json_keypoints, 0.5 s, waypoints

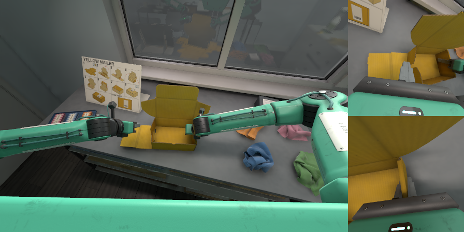R 548 -99 30, 42 5 -90, -1 -100 -6, 9. L 517 193 138, 59 -38 -71, -27 -92 27, 0. Base. Head 1 50. Camera 132 3 677, 64 1 -77, 2 -100 0
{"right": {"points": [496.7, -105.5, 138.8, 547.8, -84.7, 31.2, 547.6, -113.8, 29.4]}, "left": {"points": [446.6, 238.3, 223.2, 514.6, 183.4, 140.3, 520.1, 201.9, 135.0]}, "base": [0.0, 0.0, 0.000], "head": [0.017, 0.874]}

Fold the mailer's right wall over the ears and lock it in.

{"right": {"points": [518.5, -119.0, 136.4, 570.5, -92.4, 31.1, 570.3, -112.5, 27.9]}, "left": {"points": [511.3, 336.6, 224.9, 541.6, 261.5, 135.7, 545.1, 278.4, 125.0]}, "base": [-0.1, 0.0, 0.000]}
